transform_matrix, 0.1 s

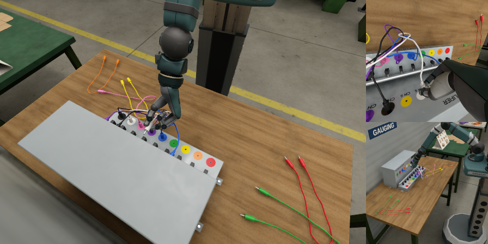R 703 -54 1009, 66 -54 -52, 0 69 -72, 1, tips 15 35 125, 16 58 126, 7 45 63. Camera 929 135 1447, -51 -20 -83, -35 94 -1
matrix: -0.751 0.002 0.660 0.703 -0.474 0.695 -0.541 -0.054 -0.460 -0.719 -0.521 1.009; gripper: 0.001; thumb: 0.015 0.035 0.125; index: 0.016 0.058 0.126; middle: 0.007 0.045 0.063

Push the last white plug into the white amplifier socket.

matrix: -0.743 -0.041 0.668 0.716 -0.511 0.678 -0.528 -0.054 -0.431 -0.734 -0.525 0.993; gripper: 0.000; thumb: 0.016 0.049 0.120; index: 0.018 0.044 0.121
